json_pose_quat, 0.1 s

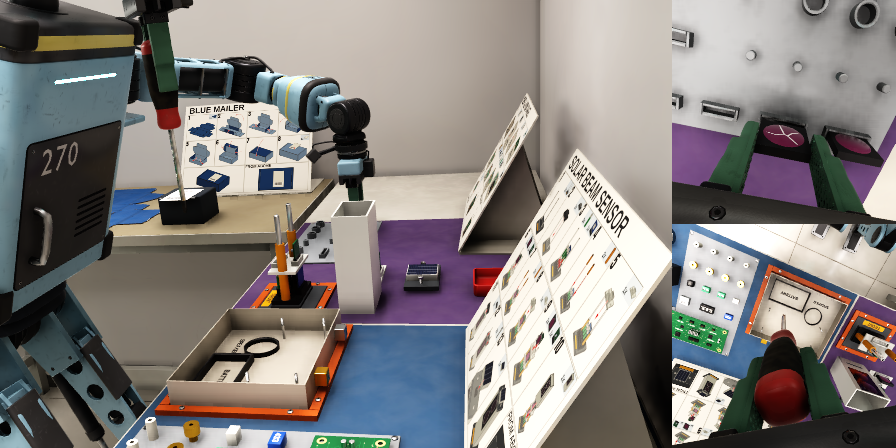R 384 -228 401, 2 1 -100, -57 82 0, 29. L 480 412 63, 1 2 -100, 0 100 2, 43. Base. Camera 723 -927 428, -21 94 -28, 98 19 -9
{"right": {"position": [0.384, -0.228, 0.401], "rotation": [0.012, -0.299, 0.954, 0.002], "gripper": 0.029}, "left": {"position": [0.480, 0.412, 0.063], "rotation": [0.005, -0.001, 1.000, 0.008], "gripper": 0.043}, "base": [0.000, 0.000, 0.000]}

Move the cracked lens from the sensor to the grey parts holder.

{"right": {"gripper": 0.000}, "left": {"position": [0.481, 0.413, 0.062], "rotation": [0.010, -0.001, 1.000, 0.007], "gripper": 0.038}}
